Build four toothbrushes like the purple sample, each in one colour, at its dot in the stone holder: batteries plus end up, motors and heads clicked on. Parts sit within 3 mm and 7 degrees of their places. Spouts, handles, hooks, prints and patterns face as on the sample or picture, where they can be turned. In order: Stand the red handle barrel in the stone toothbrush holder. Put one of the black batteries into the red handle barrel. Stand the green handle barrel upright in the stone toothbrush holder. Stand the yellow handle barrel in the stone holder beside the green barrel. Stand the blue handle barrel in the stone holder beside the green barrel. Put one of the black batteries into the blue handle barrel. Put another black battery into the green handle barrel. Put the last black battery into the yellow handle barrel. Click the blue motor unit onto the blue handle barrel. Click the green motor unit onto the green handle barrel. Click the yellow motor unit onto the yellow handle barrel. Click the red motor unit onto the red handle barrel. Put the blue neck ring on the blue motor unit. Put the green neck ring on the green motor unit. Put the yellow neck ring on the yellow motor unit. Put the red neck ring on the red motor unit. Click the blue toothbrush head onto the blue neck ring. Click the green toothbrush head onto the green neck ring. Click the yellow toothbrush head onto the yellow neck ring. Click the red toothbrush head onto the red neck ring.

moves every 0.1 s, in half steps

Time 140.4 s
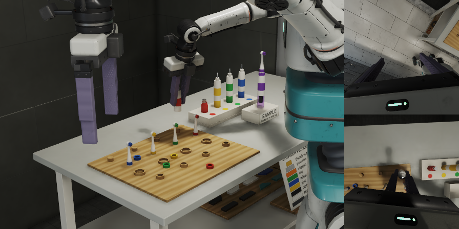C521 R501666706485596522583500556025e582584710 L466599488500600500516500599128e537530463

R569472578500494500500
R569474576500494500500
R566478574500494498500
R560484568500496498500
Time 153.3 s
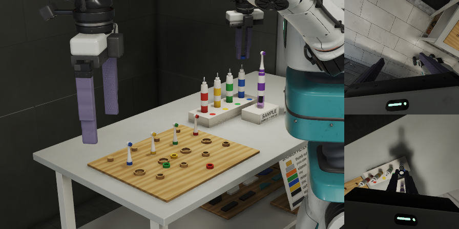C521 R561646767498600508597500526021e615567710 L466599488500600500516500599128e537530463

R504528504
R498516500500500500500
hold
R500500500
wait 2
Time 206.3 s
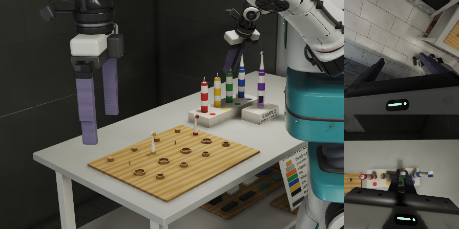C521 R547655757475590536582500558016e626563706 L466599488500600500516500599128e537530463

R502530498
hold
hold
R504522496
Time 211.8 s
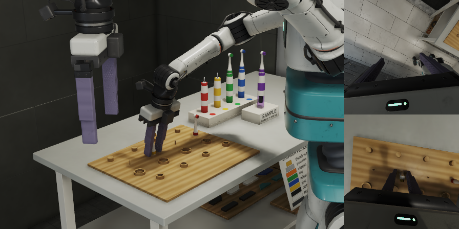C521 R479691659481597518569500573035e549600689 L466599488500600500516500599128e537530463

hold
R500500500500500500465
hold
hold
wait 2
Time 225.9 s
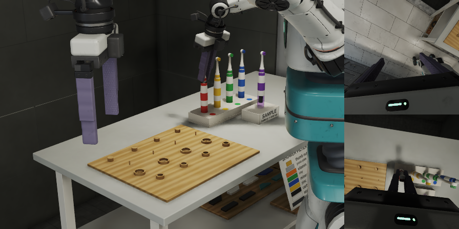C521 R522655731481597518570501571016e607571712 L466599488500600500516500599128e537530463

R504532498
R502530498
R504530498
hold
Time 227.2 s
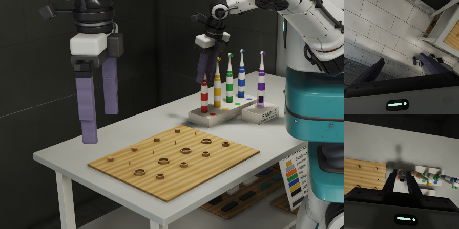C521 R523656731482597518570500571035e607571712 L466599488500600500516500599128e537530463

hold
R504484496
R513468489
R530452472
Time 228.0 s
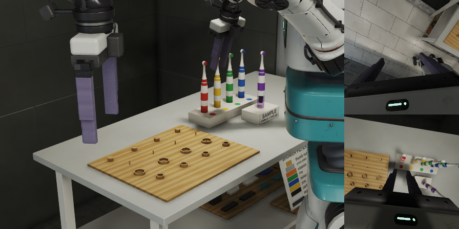C521 R535640719482597518570500571035e621567708 L466599488500600500516500599128e537530463

R523484477e523494491
R509492491
R502498498
hold
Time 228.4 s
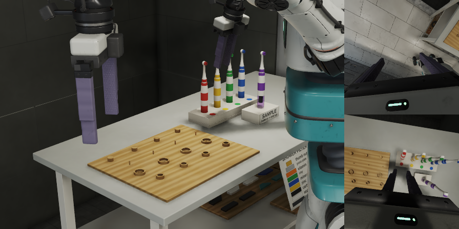C521 R537638717482597518570500571035e624566707 L466599488500600500516500599128e537530463

hold
hold
hold
hold
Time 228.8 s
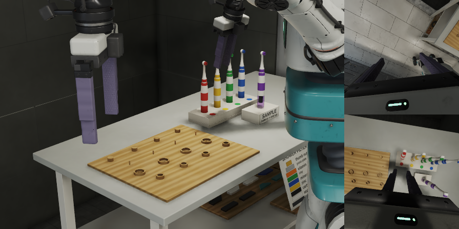C521 R537638717482597518570500571035e624566707 L466599488500600500516500599128e537530463

hold
hold
hold
hold
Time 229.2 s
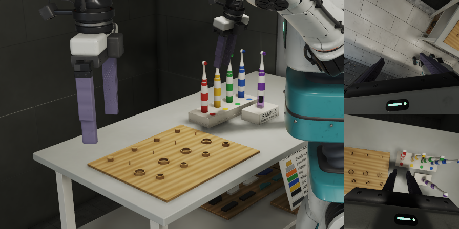C521 R537638717482597518570500571035e624566707 L466599488500600500516500599128e537530463

done
